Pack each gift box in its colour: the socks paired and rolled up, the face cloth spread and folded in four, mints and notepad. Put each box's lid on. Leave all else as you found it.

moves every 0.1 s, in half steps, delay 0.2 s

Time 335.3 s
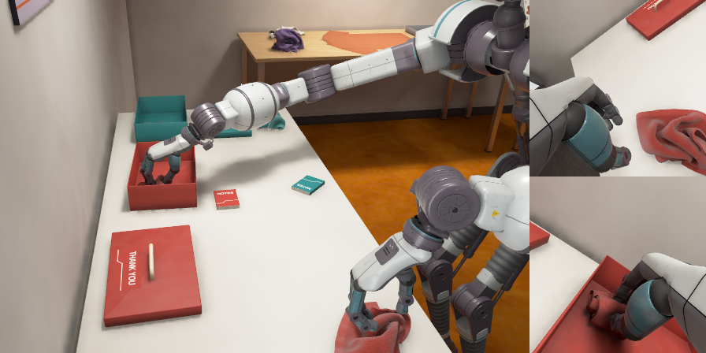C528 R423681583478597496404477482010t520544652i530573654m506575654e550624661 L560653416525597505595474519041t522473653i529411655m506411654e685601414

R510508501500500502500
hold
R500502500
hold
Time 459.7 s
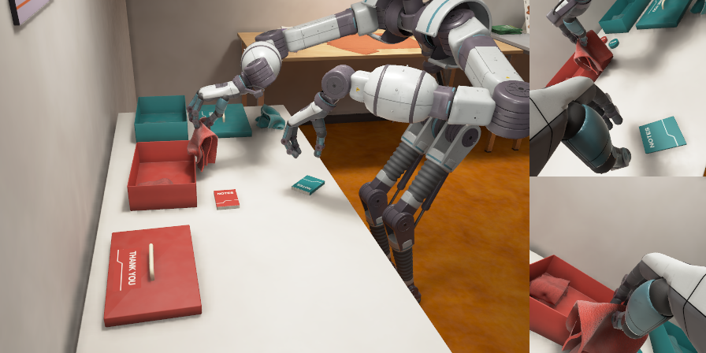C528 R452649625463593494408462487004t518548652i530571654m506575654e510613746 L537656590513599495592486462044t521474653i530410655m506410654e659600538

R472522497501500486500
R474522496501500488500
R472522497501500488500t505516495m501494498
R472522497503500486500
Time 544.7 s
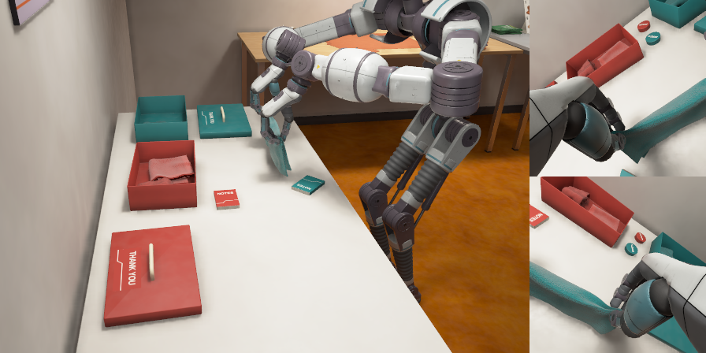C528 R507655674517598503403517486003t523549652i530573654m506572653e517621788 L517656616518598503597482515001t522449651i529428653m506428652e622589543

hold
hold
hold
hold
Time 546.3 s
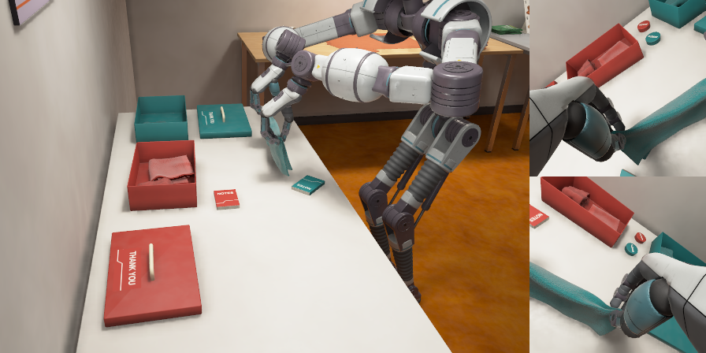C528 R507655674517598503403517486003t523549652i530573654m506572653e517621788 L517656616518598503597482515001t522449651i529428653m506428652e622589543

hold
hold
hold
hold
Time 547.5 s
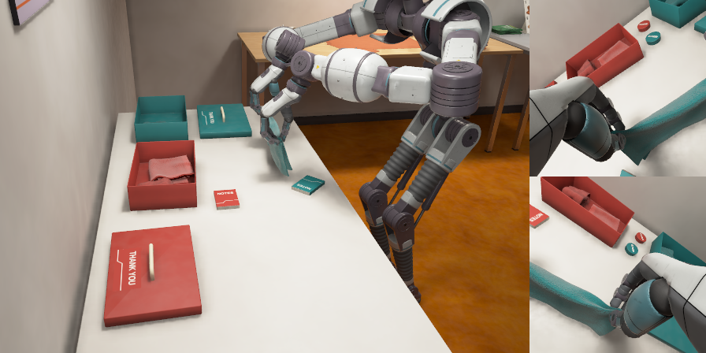C528 R506655674518598503403518486003t523549652i530573654m506572653e517620789 L516657616519598503597481515001t522449651i529428653m506428652e620590544

R448540501501500490500 L448540501501500490500e446510527
R449544497501500488500 L449544495501500488500e446510529
R449544493501500488500 L447546491501500488500e447516531
R447548493501500488500 L447550493503500488500e447522533
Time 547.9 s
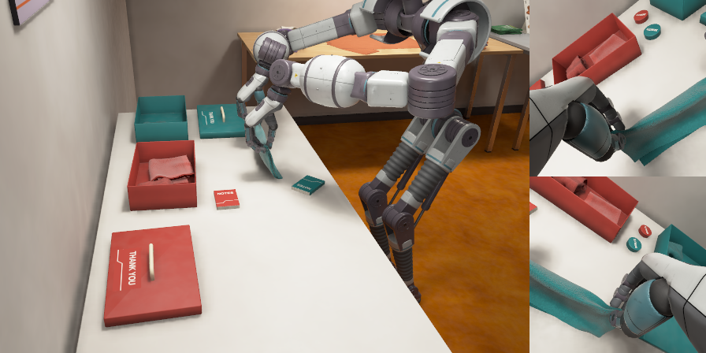C528 R495664675526596504405526486003t523549652i530573654m506572653e518622790 L505665617527596504595473515001t522449651i529428653m506428652e608593549

R447546491501500488500 L447544493503500488500e449518533
R449542493501500488500 L447540491501500488500e449516537
R451542492501500488500 L449542493501500488500e448518541
R453540492501500490500 L451540492501500490500
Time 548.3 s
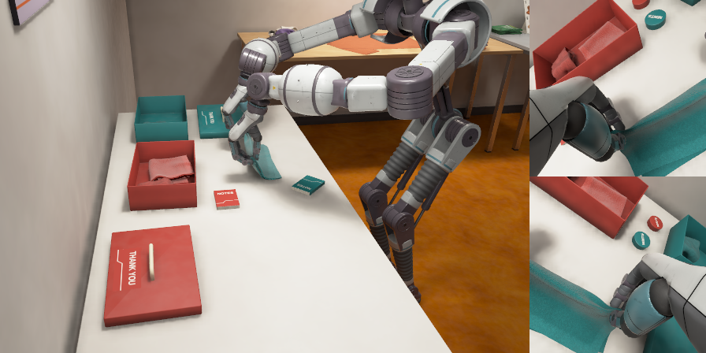C528 R484674673536593505408536486003t523549652i530572653m506572653e518624786 L494675616537593506592462514001t522449651i529428653m506429652e596596557

R461536496501500492500 L461536494499500492500
R469524495501500494500 L467524495500500496500
R472518497 L474518496500500498500
R476518496500500498500 L478518496500500498500
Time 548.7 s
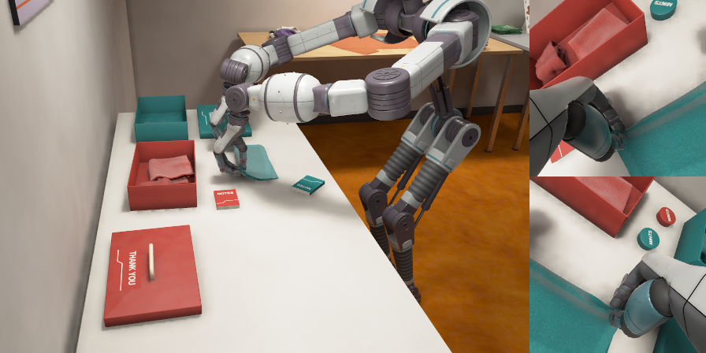C528 R474682672544589507412545487003t523549652i530572653m506572653e517626779 L484684614545589507588454514001t522449651i529428653m506429652e585600565

R486512497 L486512497
hold
L500500500
hold
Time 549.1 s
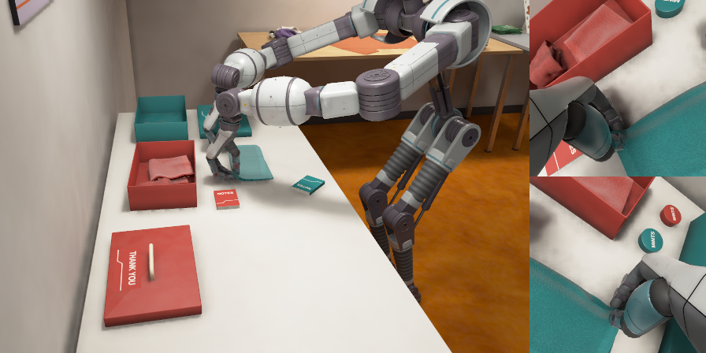C528 R469686671547588507413547487003t523549652i530572653m506572653e517627775 L479687613547588507587452513001t522449651i529428653m506429652e581603570

R500500502500500502500 L500500500500500502500
R498500500499500512500t500511496i499493498 L496500500497500512500t501490497
R496498498496500524500t500510497 L494498499496500524500i500507498
R498496498495500531500t500506498i499496499m500499500e505498532 L498496498497500528500t501495499i500505499m500500501e537496468
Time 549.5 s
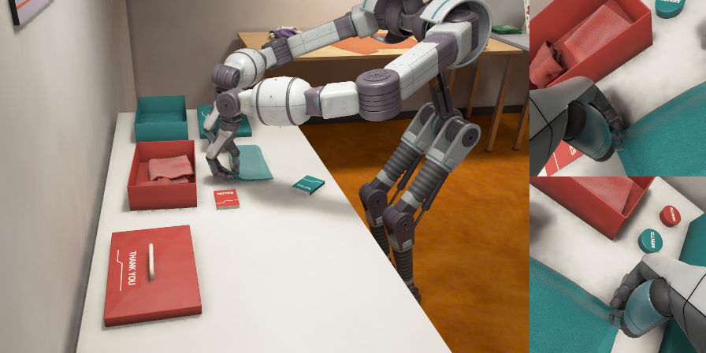C528 R470686671546589507412546487003t523549652i530572653m506572653e517627776 L479687613546588507587453513001t522449651i529428653m506429652e581603570

R498496500495500531500t500498500i500499500m500502501 L498496500497500530500t500504500i501500500m500498501
R496498500495500531500t499489501i500506501m500506501 L496496500497500530500t499513502i500494501m500493502
R496502498495500529500t499492502i500502501m500502501 L496500500497500528500t499509502i500498501m500497501
R496500496496500524500t499490501i500505500m500504500 L494500501496500526500t500510502i500495501m500496501
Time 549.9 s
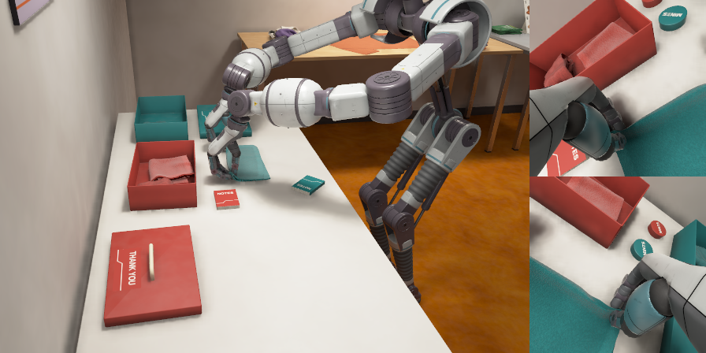C528 R468685671527596504405527486004t522548652i529573654m506573654e518627781 L477687613528596504595472515002t522450651i530428654m506428653e588602564

R494498499496500520500t500497500i500501500m500501500 L494500501496500522500t500503500i500498500m500499500
R494500501498500518500t500495500i500505500m500505500 L494500499498500518500t500505500i500495500m500495500
R494502501498500518500t500494500i500507500m500507500 L494500499498500518500t500506500i500493500m500493500
R494502499497500514500 L492500499499500514500t500506500
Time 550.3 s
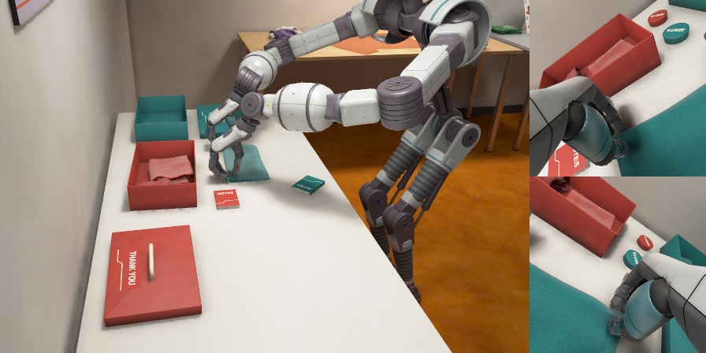C528 R466685670508600501401508485019t521538653i530577654m506577654e520628785 L475687613509600501598491515019t521462653i530423655m506423655e595605560

R492502499499500510500 L492502501499500510500
R490500497499500508500 L490500499499500508500i500499500e502500500
R490502497499500508500 L490502497499500508500e502500500
R490500499499500508500 L488500497499500508500
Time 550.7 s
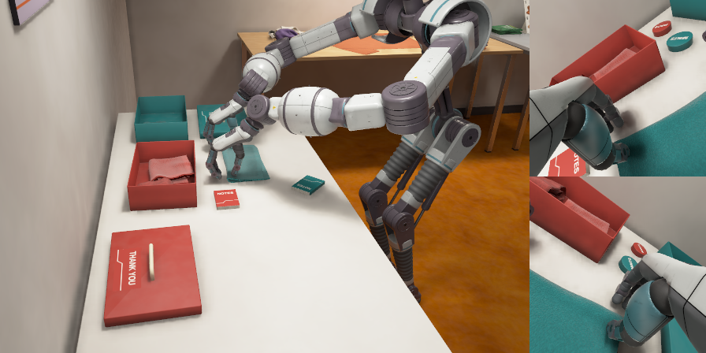C528 R464685670497600500401497485031t521532653i530584654m506584654e521630787 L473687613498600500599502515031t521468653i530416655m506416655e597607559

R490498499499500508500 L492500499499500508500
R492480499e494488503 L492480499
R494464499500500500500e488478501 L494462499500500500500
R494452501500500498500 L494452499
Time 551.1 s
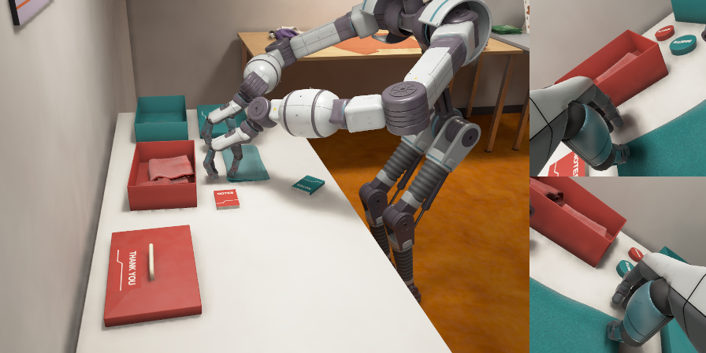C528 R461685670491600499401491485032t521532653i530584654m506584654e521630787 L471687612492600498599508515032t521468653i530416655m506416655e598608559

R496458500 L496458500500500498500
R498472500500500498500 L498474500
L500490500500500498500
hold
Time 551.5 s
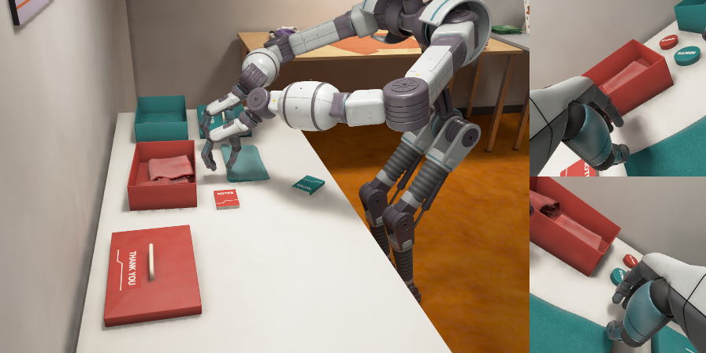C528 R460677670491600499401491485032t521532653i530584654m506584654e519626787 L469678612492600498599508515032t521468653i530416655m506416655e597604558

hold
R508494495502484498500t501498500i500501500m500502500 L505488489502500498500t500502500i500499500m500499500
R515488491502468496500 L510474477502498496500
R519486490502462496500t500495500i500504500m500504500 L514468473t500505500i500495500m500495500e515472485
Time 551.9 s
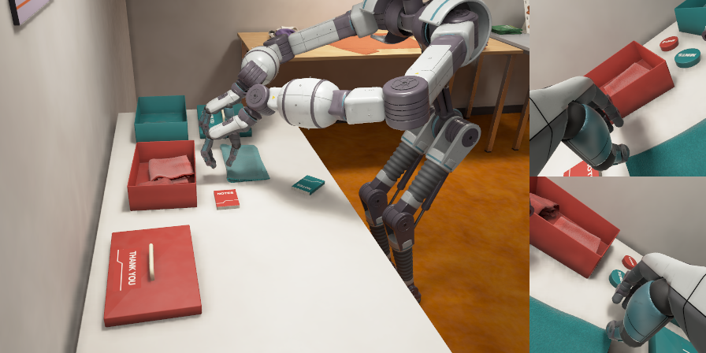C528 R460676670492600499401492485032t521532653i530584654m506584654e519626787 L469677612493600498599507515032t521468653i530416655m506416655e597604558

R521486490500462496500t500498500i500502500m500501500 L514470475500498496500t500501500i500499500m500499500
R521486490500462496500t500496500i500504500m500504500e498476524 L513468471500496496500t500504500i500496500m500496500
R519488490502462496500t500499500i500502500m500501500e496474520 L514472473502496496500t500501500i500499500m500499500
R521494484500460496500t500495500i500505500m500505500 L510480473502498496500t500505500i500495500m500495500
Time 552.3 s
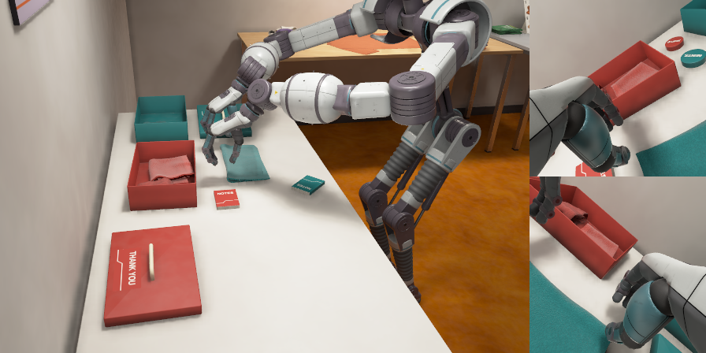C528 R464673668495600499408495461038t521529653i530587654m506587654e519622791 L472671607496600499599505517039t521471653i530413655m506412655e600599555

R522500480500460498500t500498500i500501500m500501500 L510486473t501501500i500499500m500499500
R522504478500462498500t500495500i500504500m500504500 L510490473500498498500t501504500i500496500m500496500
R522504476500462498500t500499500i500501500m500501500 L508490473t500501500i500499500m500499500
R522504476498460498500t500496500i500505500m500505500 L508490473t500505500i500496500m500496500
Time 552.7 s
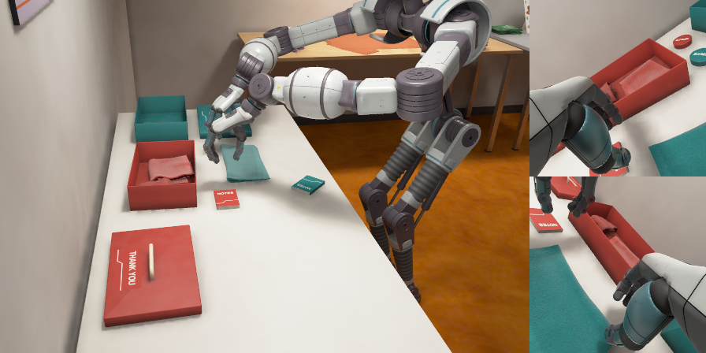C528 R469672664497600499424497436046t521525653i530591654m506591654e518618794 L475666601498600500598502518045t521474653i530409655m505409655e603596552

R524504476498460498500t500499500i500501500m500501500e493488495 L510490473500498500500t500501500i500499500m500499500
R522504476500462498500t500495500i500504500m500504500e493486491 L510490473500498498500t500504500i500496500m500496500
R522504476500462498500t500498500i500501500m500501500e493490487 L510490473500498498500t500501500i500499500m500499500
R522504476498462498500t500495500i500504500m500504500e493494485 L509490471t500504500i500496500m500496500
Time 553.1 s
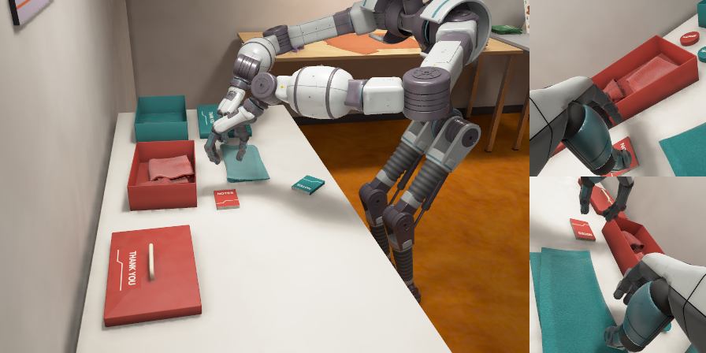C528 R474673659498600498446497416052t521522653i530594654m506594654e517617793 L477664595499600499598502520051t521477653i530406655m505406655e607595550

R524506478500462498500t501499500i500501500m500501500 L510492473t500501500i500499500m500499500
R524502476500462500500t501496500i500504500m500504500 L508488473502498500500t500504500i500496500m500496500
R522502476500462500500t500499500i500501500m500501500 L510488473t500501500i500499500m500499500
R522504478500460498500t500496500i500504500m500504500 L510492473500498498500t500504500i500496500m500496500
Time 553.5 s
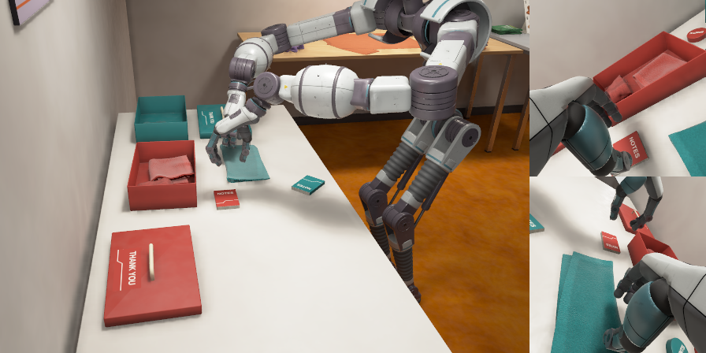C528 R479673654499600497472497404059t521518653i530597654m506597654e516615790 L479662589499600499598501521057t521480653i530403655m505403655e610593548

R522502476500460498500t500499500i500501500m500501500 L508490473500498498500t500501500i500499500m501500500e511486493
R522504476500462498500t500496500i500504500m500504500 L508490473500498498500t500505500i500496500m500496500
R520504478500464498500t500493500i500507500m500507500 L510490473t500507500i500494500m500494500
R513504487500478500500t500491500i500509500m500508500 L507494483t500510500i500491500m500491500
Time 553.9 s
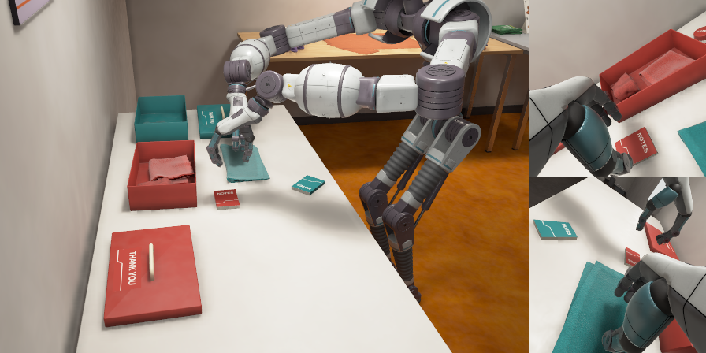C528 R484674649500600497501497400064t521516653i530600654m506600654e514616783 L481660583500600500598500522062t521483653i530400655m506400655e613592547

Ri500506500m500506500 Lt501511500i500489500m500489500
Lt501510500i500491500m500490500
Rt500499500
R500500500 Lt500503500
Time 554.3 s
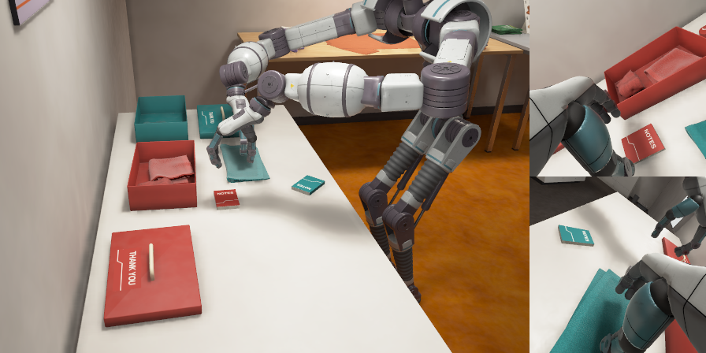C528 R487675645500600497518497402081t521507653i530609655m506609654e514617779 L482658579501600500597499523085t521494653i530389655m506389655e615591546

hold
hold
hold
hold
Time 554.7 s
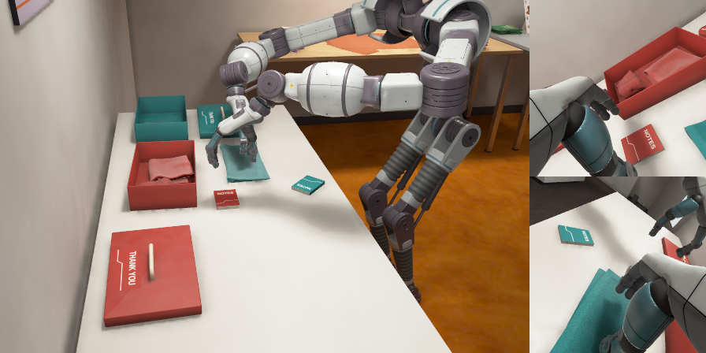C528 R487675646500600497518497402082t521507653i530609655m506609654e514617779 L482658580501600500597499523093t521499653i530386655m506385655e615591546

R500520500e502502498
R502540500
R502548500
R502544500
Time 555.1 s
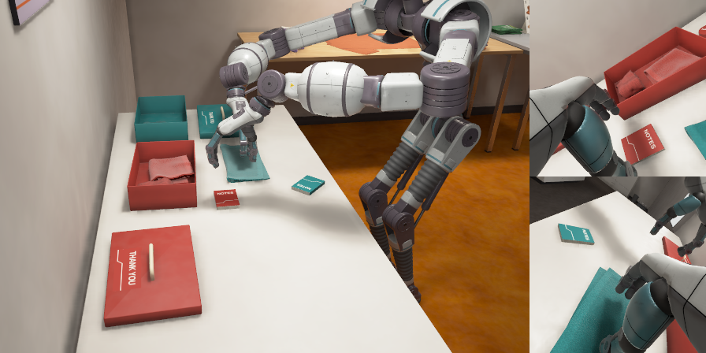C528 R487677646500600497518497402082t521507653i530609655m506609654e514617778 L482658580501600500597499523093t521499653i530386655m506385655e615590546

R500530500
R500516500
R500508500
R502510500
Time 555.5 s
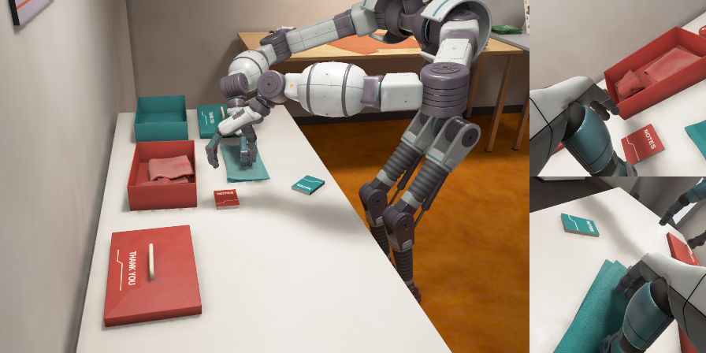C528 R487685646500600497518497402082t521507653i530609655m506609654e515622778 L482658580501600500597499523093t521499653i530386655m506385655e615590546

R500512500
R500510500
R500508500
hold
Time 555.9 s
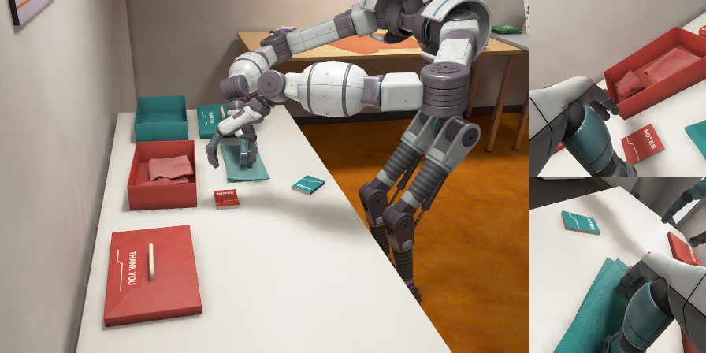C528 R487687646500600497518497402082t521507653i530609655m506609654e516623777 L482658580501600500597499523093t521499653i530386655m506385655e615590546

hold
Rt500502500i500498500m500498500
R500506500t500505500i500497500m500499500
Rt501512500i500493500m500496500
Rt501519500i500489500m500494500
Rt501520499i500488499m500493499
Rt501516498i500489499m500492499
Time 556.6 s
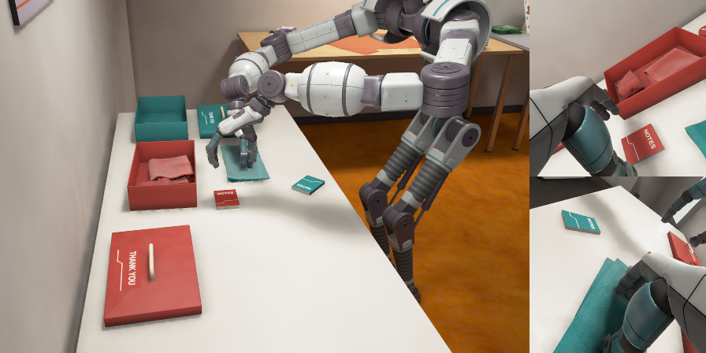C528 R487687645500600497518497402074t521511653i530605655m506607654e516623777 L482658580501600500597499523093t521499653i530386655m506385655e615590546

Rt501509499m500493500
Rt500503500m500494500
Rt500500501
Rt500498501i500500501
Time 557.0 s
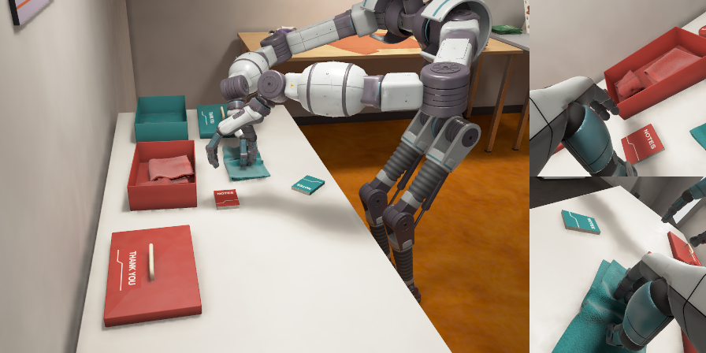C528 R487687645500600497518497402047t522528652i530593654m506597654e516623777 L482658580501600500597499523093t521499653i530386655m506385655e615590546

Rt500494501i500503501m500501501
Rt500491501i500505501m500502501
Rt500490501m500502501
Rt500491500i500504500m500502500
Rt500492500i500504500m500502500
hold
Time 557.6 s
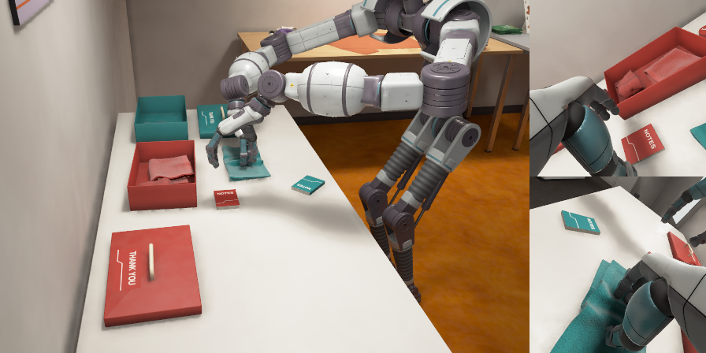C528 R487687645500600497518497402054t522522653i530596655m506597654e516623777 L482658580501600500597499523093t521499653i530386655m506385655e615590546

Rt500499500i500499500m500499500
Rt500504500m500499500
Rt501511499i500493499m500497499
Rt501518498i500489499m500495499
Rt501520497i500488498m500494499
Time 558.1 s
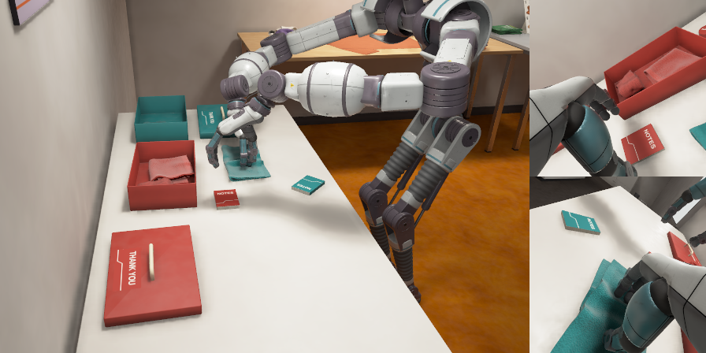C528 R487687645500600497518497402060t521518653i530598655m506598654e516623777 L482658580501600500597499523093t521499653i530386655m506385655e615590546

Rt501516498i500490499m500494500
Rt501511498i500492499m500493500
Rt500508499i500493500m500494500
Rt500507499i500493499m500494500
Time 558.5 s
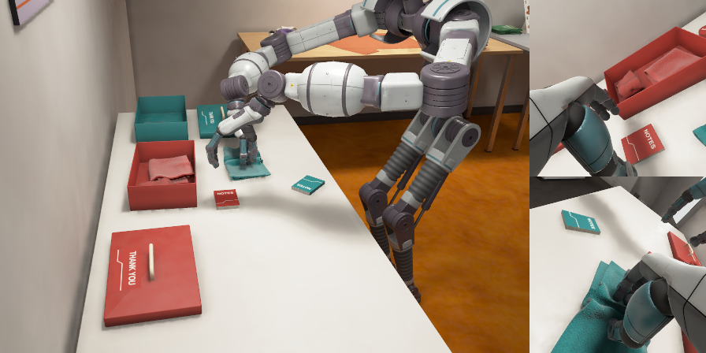C528 R487687645500600497518497402033t522536651i530587653m506592653e516623777 L482658580501600500597499523093t521499653i530386655m506385655e615590546

Rm500495500
Rt500502500i500497500
Rt500499501i500499501
Rt499497501
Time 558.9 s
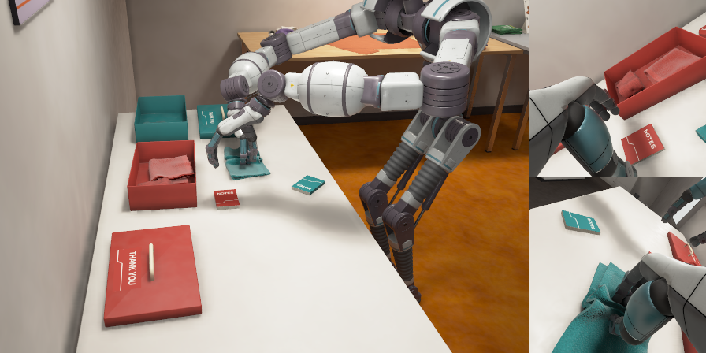C528 R487687645500600497518497402021t522542651i530581653m506585653e516623777 L482658580501600500597499523093t521499653i530386655m506385655e615590546

Rt499497501i500500501
Rt499497501i500501500m500499501
Rt499496501
Ri500502500
hold
Rt500497501
hold
Rt500495501i500503501m500501500
Rt500491501i500506501m500504500
Rt500489501i500508501m500506500
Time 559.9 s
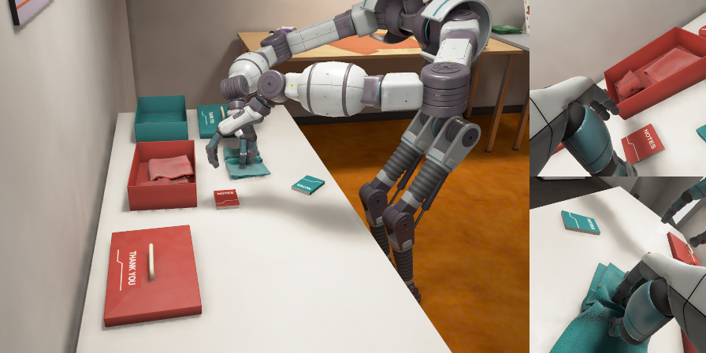C528 R487687645500600496518497402025t522537652i530582654m506584654e516623777 L482658580501600500597499523093t521499653i530386655m506385655e615590546

Rt500490501i500507500m500506500
Rt500491500i500506500
Rt500493500m500503500
Rt500493500i500503500
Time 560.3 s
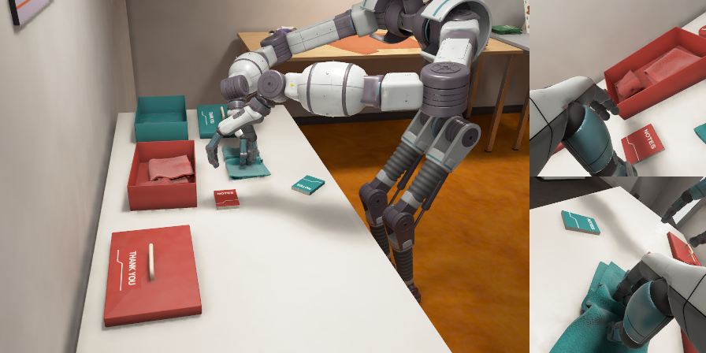C528 R487687645500600497518497402039t522529653i530588654m506590654e516623777 L482658580501600500597499523093t521499653i530386655m506385655e615590546

Rt500493501i500504500m500503501
Rt500492501i500505500m500504501
Rt500492501i500506501m500505501
Rt500491500i500507500m500507500
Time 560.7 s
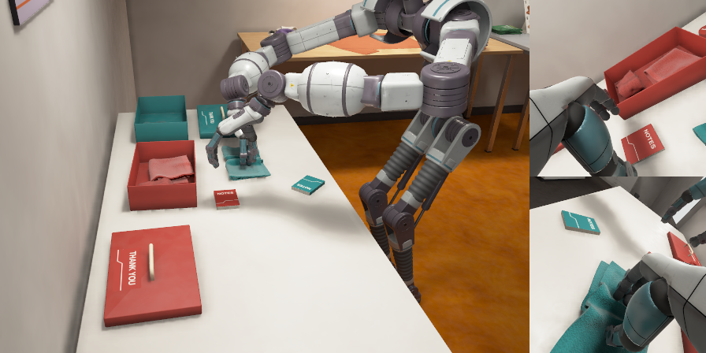C528 R487687645500600497518497402048t521524653i530592654m506592654e516623777 L482658580501600500597499523093t521499653i530386655m506385655e615590546

Ri500506500
hold
Rt500493500i500505500m500505500
hold
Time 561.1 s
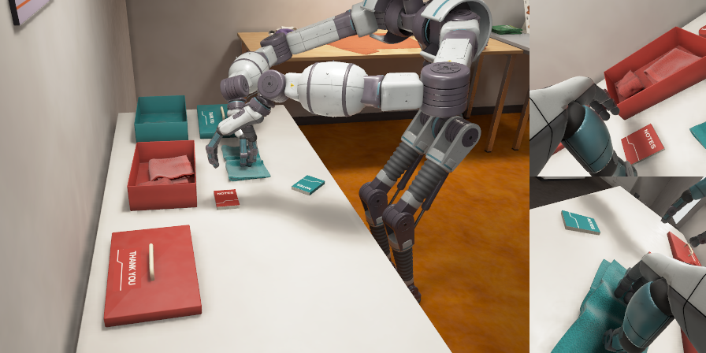C528 R487687645500600497518497402061t521517653i530599654m506598654e516623777 L482658580501600500597499523093t521499653i530386655m506385655e615590546

Rt501493500i500506500m500505500
Rt501494500i500505500m500505500
hold
Rt501500500i500501500m500501500
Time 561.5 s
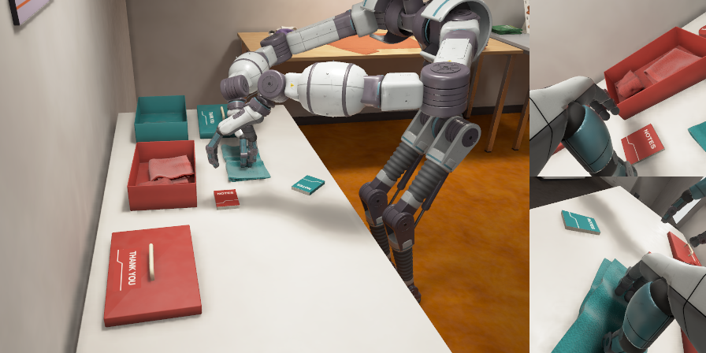C528 R487687645500600497518497402072t521512653i530604654m506604654e516623777 L482658580501600500597499523093t521499653i530386655m506385655e615590546

Rt500508500i500495500m500497500
Rt501516500i500490500m500494500
Rt501523498i500486499m500492499
Rm500493499
Rt500510499m500494500
